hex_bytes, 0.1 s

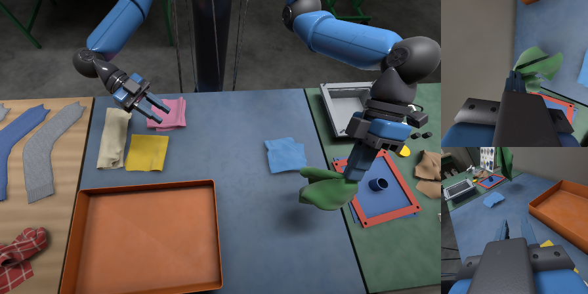R -141 500 308, 81 37 -44, -48 -1 -88, 29. L 307 395 111, -14 70 -70, 5 71 70, 2. Base. Camera 704, 5 92 39, 100 -6 0

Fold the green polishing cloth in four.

800800800800800800B1489D7C87A57F58307FDFFF800800800
